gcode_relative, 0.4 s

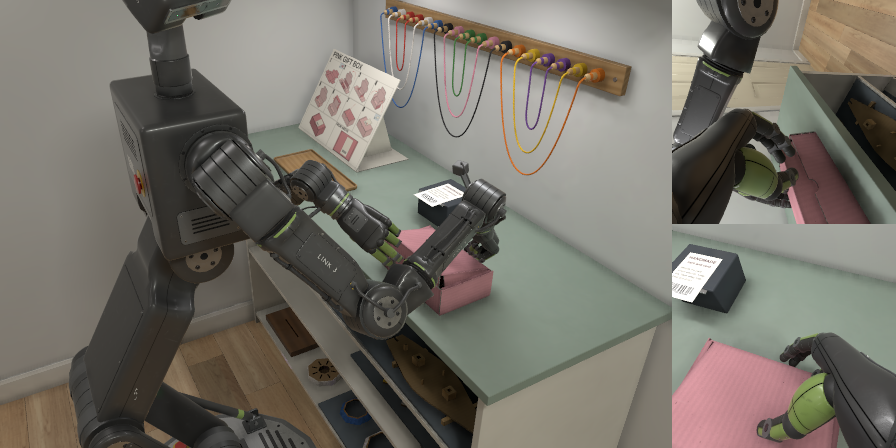R 534 -161 901, -30 49 -82, 94 3 -33, 79, tips 16 -1 124, 24 92 126, 6 94 125, -10 41 62, -21 40 56. L 368 -153 939, 68 0 -74, 0 100 0, 12, tips 15 -33 124, 23 -61 125, 6 -60 125, -10 -40 66, -21 -39 60. Base. Camera -187 -1003 1614, 39 77 -51, 88 -47 -2

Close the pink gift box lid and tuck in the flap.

T1 G91 G1 X-2.7 Y-0.1 Z-5.4 A0.2 B-14.1 C0.2 S84.8
T1 M100 (thumb) 0.7 -1.0 0.0
T1 M100 (index) -0.6 1.4 0.0
T1 M100 (ring) 0.0 -0.1 1.8
T1 M100 (little) -0.5 0.0 1.4
T2 G91 G1 X-2.5 Y-0.2 Z2.4 A0.0 B-0.2 C-0.1 S12.3
T2 M100 (middle) 0.0 -1.2 0.1
